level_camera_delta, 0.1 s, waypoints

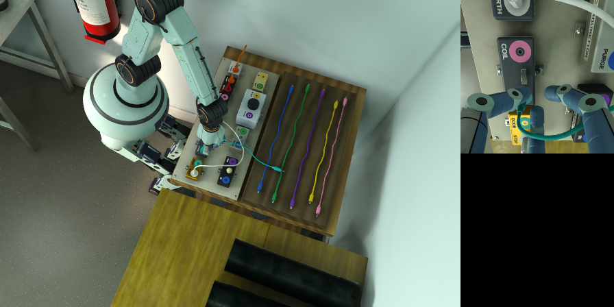R 29 1347 665, 1 100 0, 67 -1 -75, 20, tips 0 -18 147, 16 9 147, -15 9 147. Base. Camera 2196, 7 90 43, 100 -8 0

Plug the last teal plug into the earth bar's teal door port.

R500499500500500501492t500508500i504502499m508495497 B499500500
